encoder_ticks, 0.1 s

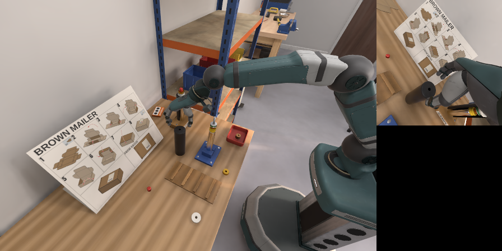R joints -11 33 72 38 0, 728 142 972, 0 0 -100, 98 18 0, 65, tips 15 7 125, 24 87 125, 6 87 125. Torso joints 486. Base. Camera 526 598 1440, 24 -68 -70, -93 -36 3
1926,2425,2862,2484,2050,65,15,7,125,24,87,125,6,87,125,486,0,0,2048

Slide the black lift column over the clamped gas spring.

1926,2425,2871,2474,2051,65,15,7,125,24,87,125,6,87,125,486,0,0,2048
